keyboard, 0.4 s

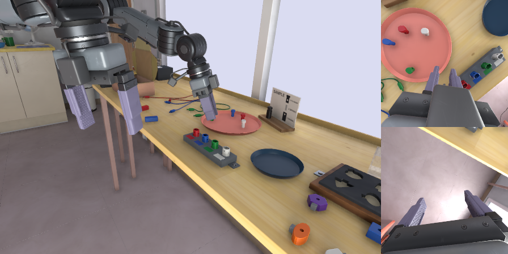R -137 148 350, 11 99 5, 93 -8 -37, 94. L 70 247 659, 32 94 -10, -28 -1 -96, 27. Base. Camera 312, 1 41 91, 100 -1 0

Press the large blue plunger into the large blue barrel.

L> d26 r1 w35 q26
